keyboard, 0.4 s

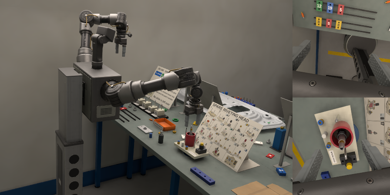R 336 777 1886, -1 100 0, 85 0 53, 75. L -157 499 2481, 0 100 0, 47 0 -88, 110. Base. Camera 961, 2 32 95, 100 -7 0

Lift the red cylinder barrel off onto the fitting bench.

R> d1 f30 s1
